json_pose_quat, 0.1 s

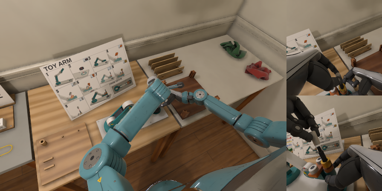R 532 -95 73, 1 87 -49, 100 -1 0, 12, tips 15 27 124, 15 63 125, 7 45 63. L 532 -86 184, -1 -43 -90, -100 2 0, 1, tips 17 -34 124, 18 -57 125, 6 -45 62. Base. Camera 181 235 771, 49 -33 -81, -47 -88 7
{"right": {"position": [0.532, -0.095, 0.073], "rotation": [0.356, -0.613, -0.608, -0.357], "gripper": 0.012, "thumb": [0.015, 0.027, 0.124], "index": [0.015, 0.063, 0.125], "middle": [0.007, 0.045, 0.063]}, "left": {"position": [0.532, -0.086, 0.184], "rotation": [0.156, 0.684, -0.696, 0.153], "gripper": 0.001, "thumb": [0.017, -0.034, 0.124], "index": [0.018, -0.057, 0.125], "middle": [0.006, -0.045, 0.062]}, "base": [0.000, 0.000, 0.000]}

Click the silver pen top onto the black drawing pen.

{"right": {"gripper": 0.000, "thumb": [0.017, 0.041, 0.120], "index": [0.017, 0.050, 0.121]}, "left": {"position": [0.532, -0.086, 0.181], "rotation": [0.154, 0.685, -0.695, 0.155], "gripper": 0.000, "thumb": [0.020, -0.056, 0.115], "index": [0.020, -0.034, 0.115], "middle": [0.006, -0.045, 0.063]}}
